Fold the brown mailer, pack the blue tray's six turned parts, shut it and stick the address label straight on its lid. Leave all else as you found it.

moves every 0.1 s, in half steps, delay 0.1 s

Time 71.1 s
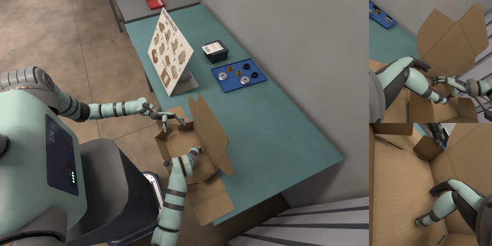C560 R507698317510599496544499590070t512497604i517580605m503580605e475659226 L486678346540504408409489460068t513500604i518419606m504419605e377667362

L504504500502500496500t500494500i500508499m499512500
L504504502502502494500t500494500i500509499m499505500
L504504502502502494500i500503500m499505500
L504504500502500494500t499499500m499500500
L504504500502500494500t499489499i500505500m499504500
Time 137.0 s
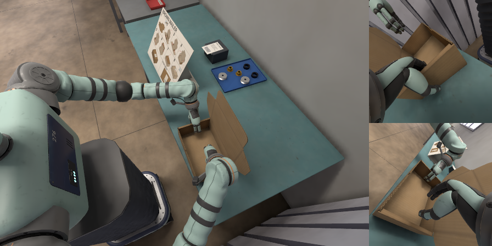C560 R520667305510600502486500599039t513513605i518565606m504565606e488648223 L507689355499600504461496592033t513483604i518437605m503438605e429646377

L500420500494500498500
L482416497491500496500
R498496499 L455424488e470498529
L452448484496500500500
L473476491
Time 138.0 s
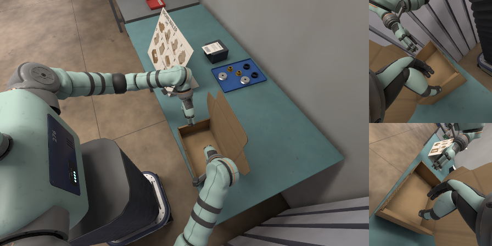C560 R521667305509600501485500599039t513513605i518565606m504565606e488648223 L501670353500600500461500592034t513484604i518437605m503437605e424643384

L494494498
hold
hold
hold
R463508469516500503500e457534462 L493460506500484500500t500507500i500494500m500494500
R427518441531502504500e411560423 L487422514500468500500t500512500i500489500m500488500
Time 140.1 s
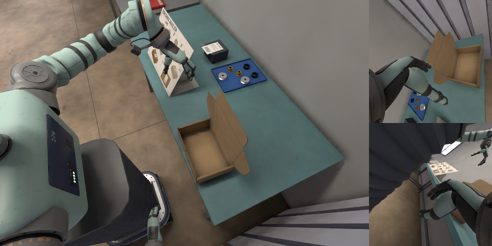C560 R466703255506593535492465593039t513513605i518565606m504565606e402655191 L493611364500600500405500531080t513507604i518414605m503414605e420607407

R465578450463504495500e460492522
R465578450463502495500e463494526
R465578450463502495500
R465578450461504494500e475494518
R464580452461504494500e484494506
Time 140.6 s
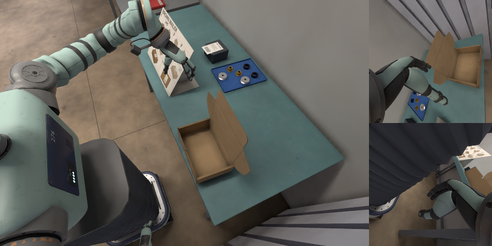C560 R456729238512599498495503600039t513513605i518565606m504565606e393653197 L493611364500600500405500531080t513507604i518414605m503414605e420607407

R465580450463504495500e494496499
R468572454466504494500e493500510
R479542472478502495500
hold
R498498499
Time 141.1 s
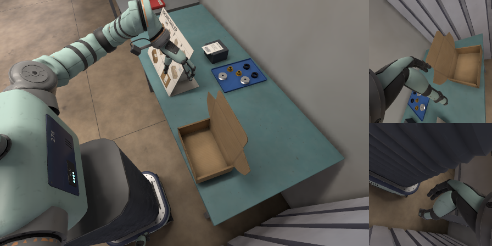C560 R450744229515596475498526597039t513513605i518565606m504565606e391653198 L493611363500600500405500531080t513507604i518414605m503414605e420607407

hold
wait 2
R500498500
R503500499
hold
hold
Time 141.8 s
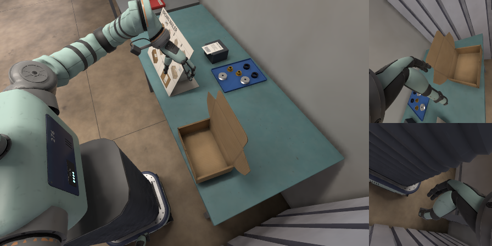C560 R450744229515596475498526597039t513513605i518565606m504565606e392653198 L493611364500600500405500531080t513507604i518414605m503414605e420607407

hold
Le492482508
Le477448518
Le467426521
R498496499 Le464420517
Le470416509
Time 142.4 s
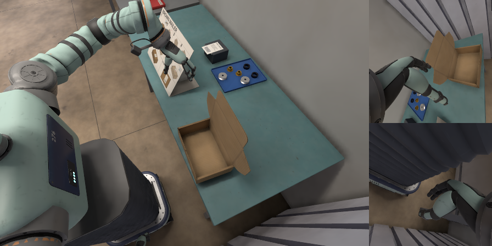C560 R450744229515596475498526597039t513513605i518565606m504565606e392653198 L493611363500600500405500531080t513507604i518414605m503414605e415593411

Le472418503
Le476426501
Le478434495
Le485434489
Le486438487
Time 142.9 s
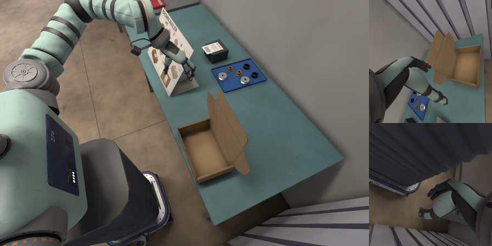C560 R450744229515596475498526597039t513513605i518565606m504565606e392653198 L493611364500600500405500531080t513507604i518414605m503414605e409573410

Le493462491
hold
hold
hold
B499502497
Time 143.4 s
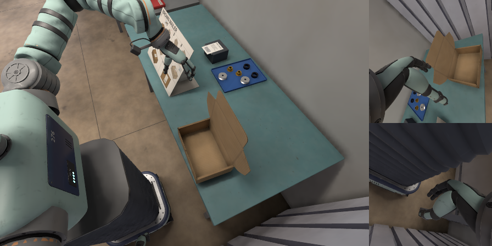C560 R450744229515596475498526597039t513513605i518565606m504565606e392653198 L492611364500600500405500531080t513507604i518414605m503414605e407568409

B498507491
B496513482
B494520473
B493527465
B492532457
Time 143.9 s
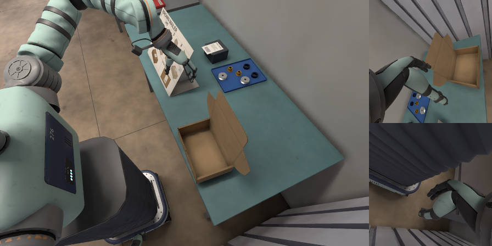C560 R441744231513596474506526597039t513513605i518565606m504565606e380653206 L494611362500600500408500539080t513507604i518414605m503414605e412568415

B490537450
B489543444
B488548437
B488551432
B487554427
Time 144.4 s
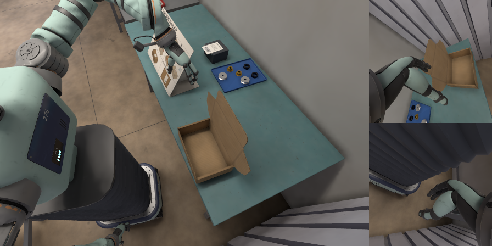C560 R418744243508596472524526594039t513513605i518565606m504565606e350653233 L496611360500600500417500556080t513507604i518414605m503414605e429568430

B486557424
B486560421
B486561420
B486561419
B486561419
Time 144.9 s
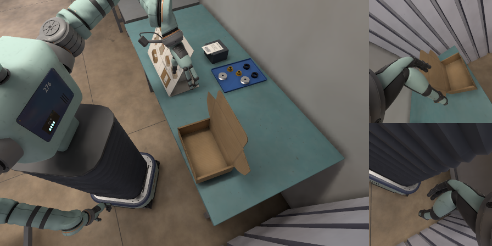C560 R386744271498596471553526581039t513513605i518565606m504565606e321653279 L498611358500600500440500580080t513507604i518414605m503414605e454568443

B486561420
B486559423
B487556426
B488553429
B488550434
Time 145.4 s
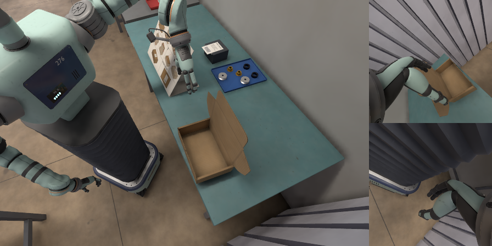C560 R367744303490596472574526562039t513513605i518565606m504565606e307653330 L499611354500600500465500594080t513507604i518414605m503414605e482568448

B488546439
B490540446
B491535453
B492530460
B493524468
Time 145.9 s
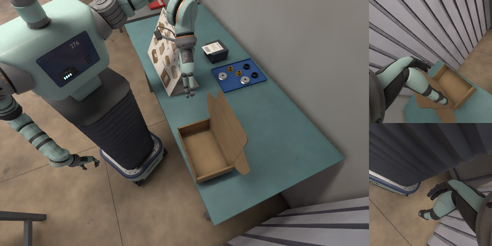C560 R360744326485596475584526547039t513513605i518565606m504565606e306653365 L499611352500600500483500599080t513507604i518414605m503414605e501568447

B495517477
B497511485
hold
hold
hold
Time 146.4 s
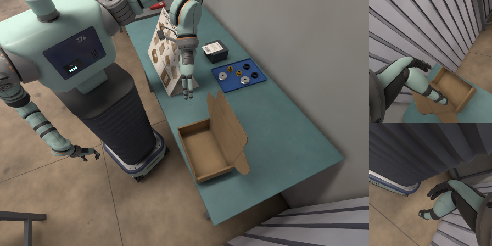C560 R359744334483596476587526542039t513513605i518565606m504565606e307653374 L500611351500600500490500599080t513507604i518414605m503414605e506568446

hold
hold
hold
E507499
E529492
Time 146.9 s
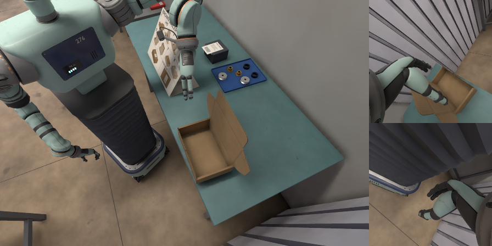C560 R359744333483596476587526542039t513513605i518565606m504565606e307653374 L499611350500600500490500599080t513507604i518414605m503414605e506568446

E561482
E593471
E613465
E615465
E598470
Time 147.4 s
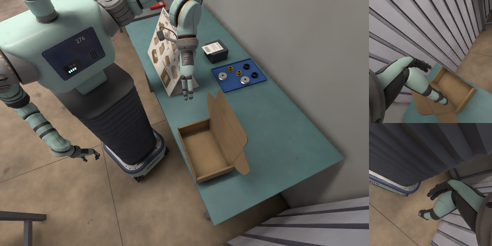C560 R359744333483596476587526542039t513513605i518565606m504565606e307653374 L499611350500600500489500599080t513507604i518414605m503414605e506568446

E566480
hold
hold
hold
hold
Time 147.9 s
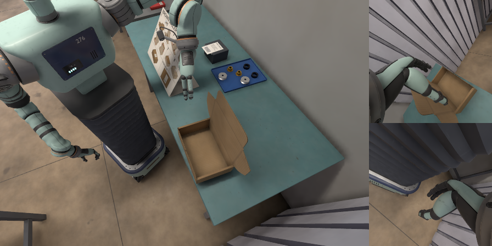C560 R359744333483596476587526542039t513513605i518565606m504565606e307653374 L499611350500600500489500599080t513507604i518414605m503414605e506568446

hold
hold
L525520529500484500500
L555542558500470500500
L565550569500464500500
L563550569500464500500
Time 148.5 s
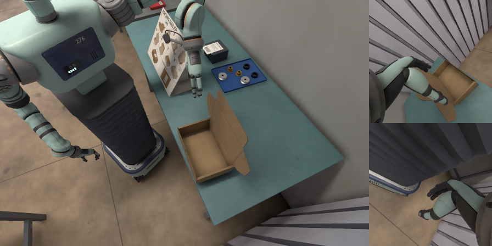C560 R359744333483596476587526542039t513513605i518565606m504565606e307653374 L509619360500600500471500596080t513507604i518414605m503414605e504570456

L563552567500464500500
L563552565500464498500
L563550565502464498500
L563550565502464500500
L565550565500464500500
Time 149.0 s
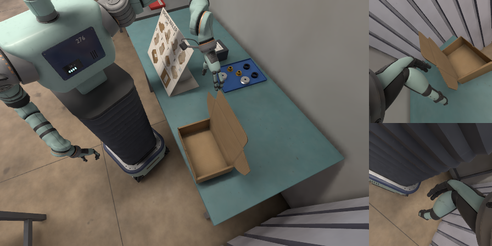C560 R359744333483596476587526542039t513513605i518565606m504565606e307653374 L527634378500600500441500581080t513507604i518414605m503414605e500574468

L563550565500464498500
L563550565502464498500
L563550565500464500500
L563550565500464500500
L563550565502464498500
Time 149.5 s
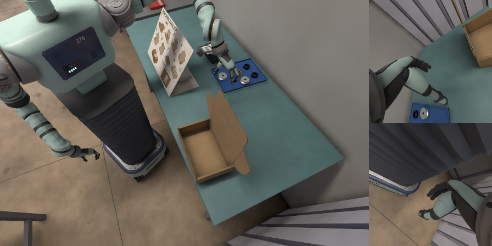C560 R359744333483596476587526542039t513513605i518565606m504565606e307653374 L545649397499600499417500556080t513507604i518414605m503414605e498577473

L563550563502464498500e506514496
L565550563500464498500e508512492
L563548563500464498500
L563548565500464500500
L563550563500464500500
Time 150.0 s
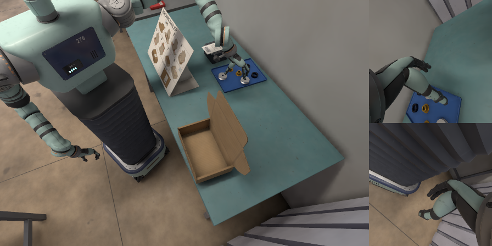C560 R359744333483596476587526542039t513513605i518565606m504565606e307653374 L563664415499600499403499525080t513507604i518414605m503414605e500582471

L565550563502464498500
L565550563502464498500
L563550563500464498500
L563548563500464498500
L561544559502466498500
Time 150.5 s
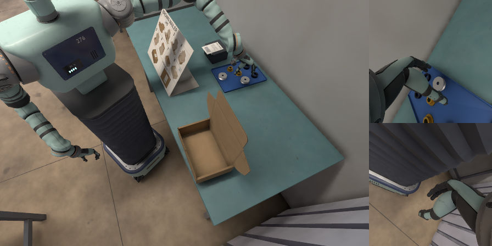C560 R359744333483596476587526542039t513513605i518565606m504565606e307653374 L581679433499600499400499491080t513507604i518414605m503414605e505594463

L536526534502478498500
L510506510
hold
hold
hold
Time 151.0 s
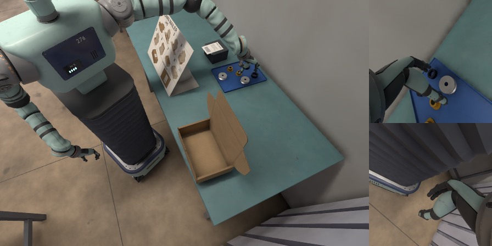C560 R359744333483596476587526542039t513513605i518565606m504565606e307653374 L586683438500600500402500481080t513507604i518414605m503414605e506598460

hold
L500496496
L500496494
hold
hold
hold
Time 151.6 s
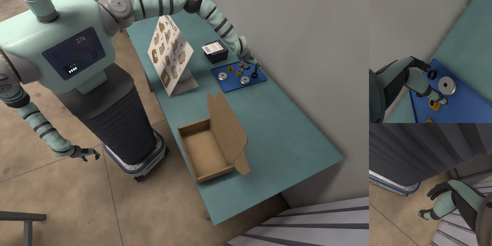C560 R359744333483596476587526542039t513513605i518565606m504565606e307653374 L586683437500600500402500481080t513507604i518414605m503414605e506599459

L500530500t500494500i500504500m500506500
L502562498
L502562498i500504500
L500544500t500496500i500504500m500505500
L498524500t500495500i500505500m500505500
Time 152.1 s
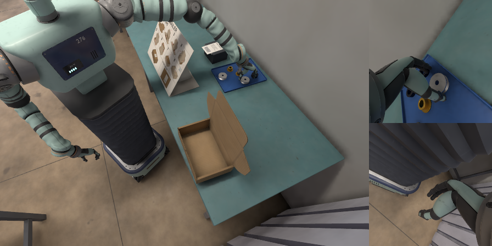C560 R359744333483596476587526542039t513513605i518565606m504565606e307653374 L587695437499600500402499481069t513501604i518419605m503421605e506609453

L498510500t500494500m500505500
L498502500t500495500i500504500m500505500
Lt500495500i500504500m500505500
Lt500495500i500505500m500505500
Lt500495500i500504500m500505500
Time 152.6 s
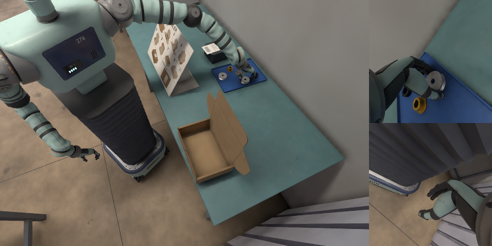C560 R359744333483596476587526542039t513513605i518565606m504565606e307653374 L587697437500600500402500481054t513494604i518426605m503428605e506611452

Lt500495500i500504500m500505500
Lt500495500i500505500m500505500
Lt500495500m500505500
Lt500501500i500505500m500499500
Li500505500m500499500
Lt500497500i500502500m500501500
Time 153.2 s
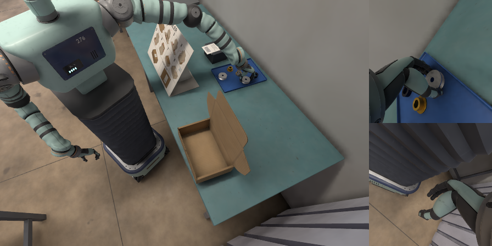C560 R359744333483596476587526542039t513513605i518565606m504565606e307653374 L587697437500600500402500481046t513491604i518433606m503432605e506611452

Lt501487499i499505499m500505499
Lt501479497i499509499m500507499
L496494500t501479496i499511498e502492496
Lt501480496i500513498m500508498
hold
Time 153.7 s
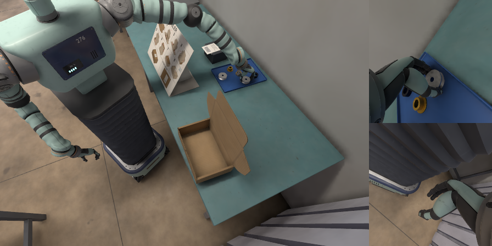C560 R359744333483596476587526542039t513513605i518565606m504565606e307653374 L587697437500600500402500481042t513488604i518433605m503433605e507610452

Li500514498m501509498
hold
hold
L498480500
L498462500
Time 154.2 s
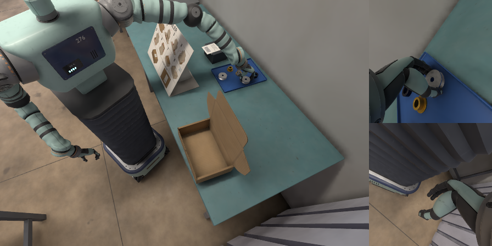C560 R359744333483596476587526542039t513513605i518565606m504565606e307653374 L587696437500600500402500481042t513488604i518433605m504434605e507609452

L496434500
L492410494500504500500
L469414471500516500500
L444432448498528500500
L433442437500534502500
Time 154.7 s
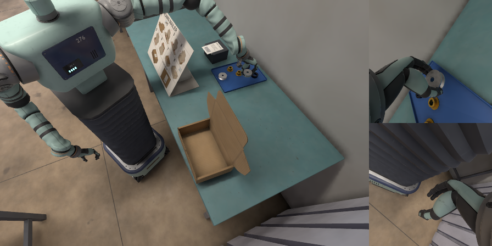C560 R359744333483596476587526542039t513513605i518565606m504565606e307653374 L581677431501600500400501493042t513488604i518433605m504434605e505593463

L433444435500536502500
L433444433498536502500
L431444433500536502500
L433444433500536502500
L433444435500536502500
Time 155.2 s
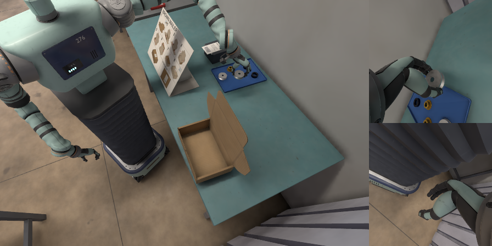C560 R359744333483596476587526542039t513513605i518565606m504565606e307653374 L563663414501600500403500526042t513488604i518433605m504434605e500583470

L431442433498536502500
L433442433498536502500
L433444433500536502500
L433444435500536500500
L433444433500536500500e500480492
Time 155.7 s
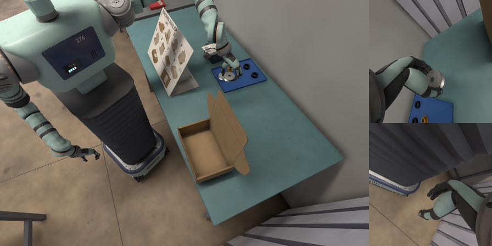C560 R359744333483596476587526542039t513513605i518565606m504565606e307653374 L544647394501600500419501559042t513488604i518433605m504434605e498577472

L433444433500536502500
L433444433500536502500
L433444433500536502500
L431442433498536502500
L433442435498536500500
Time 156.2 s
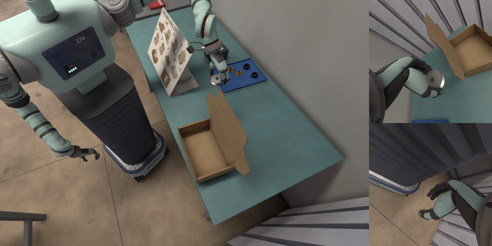C560 R359744333483596476587526542039t513513605i518565606m504565606e307653374 L528634378500600500440500580042t513488604i518433605m504434605e500574468

L433444435500536500500
L433444433500536502500
L433444435500536502500
L433444435500534500500e514480447
L435444435500534500500
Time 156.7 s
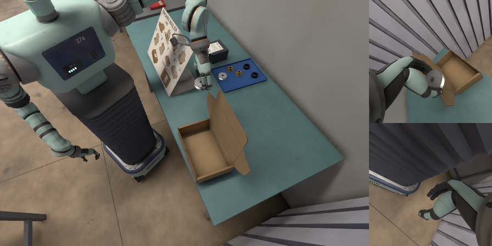C560 R359744333483596476587526542039t513513605i518565606m504565606e307653374 L510620360500600500470500595042t513488604i518433605m504434605e504570456

L439450437498532500500
L462486446498516500500
L490530456500494500500
L514564463500478502500
L529582467498468500500
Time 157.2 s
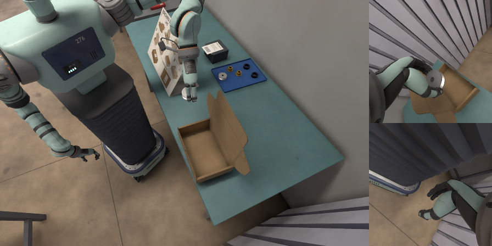C560 R359744333483596476587526542039t513513605i518565606m504565606e307653374 L503621346500600501476499597042t513488604i518433605m504434605e508571441

L535590468498462500500
L535592468498462500500
L533592469498464498500
L533592471500464498500t502480497m500507499
L533590471500462498500
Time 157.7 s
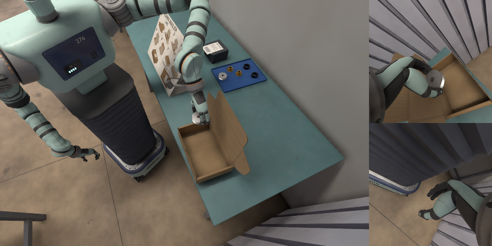C560 R359744333483596476587526542039t513513605i518565606m504565606e307653374 L513647337499600501445499584042t513489604i518433605m504434605e510584428

L533590471498462498500e495554440
L535592470498462498500
L531586473498466498500
L517552483498478498500
L506516498
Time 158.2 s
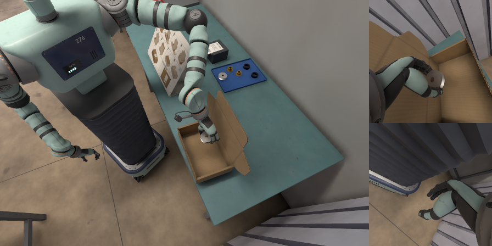C560 R359744333483596476587526542039t513513605i518565606m504565606e307653374 L520669329499600500423499564042t513489605i518433605m503434605e508598414

hold
hold
hold
L500498500
L504514494
